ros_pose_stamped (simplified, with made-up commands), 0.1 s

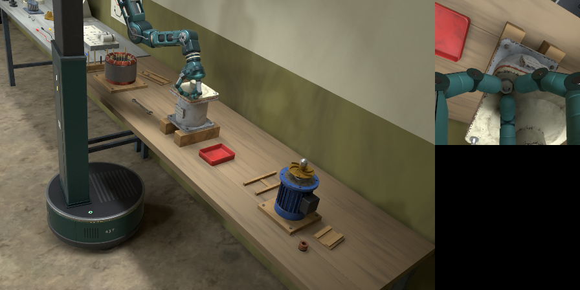R 284 -453 228, 0 1 -100, -9 100 1, 18, tips 0 -17 136, 15 9 136, -15 9 136. Base. Camera -478 -1921 986, 46 73 -51, 88 -46 13
pose: {position: {x: 0.2836, y: -0.4533, z: 0.2283}, orientation: {x: -0.047, y: 0.999, z: 0.004, w: 0.000}}
gripper: {position: 0.0179}
thumb: {thumb_x: 0.0000, thumb_y: -0.0171, thumb_z: 0.1360}
index: {index_x: 0.0148, index_y: 0.0086, index_z: 0.1364}
middle: {middle_x: -0.0152, middle_y: 0.0088, middle_z: 0.1363}
base: {forward: 0.0000, left: 0.0000, turn_left: 0.000}

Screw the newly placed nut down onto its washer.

pose: {position: {x: 0.2836, y: -0.4546, z: 0.2281}, orientation: {x: -0.087, y: 0.996, z: 0.000, w: 0.002}}
gripper: {position: 0.0185}
thumb: {thumb_x: 0.0000, thumb_y: -0.0170, thumb_z: 0.1359}
index: {index_x: 0.0142, index_y: 0.0085, index_z: 0.1363}
middle: {middle_x: -0.0156, middle_y: 0.0084, middle_z: 0.1362}
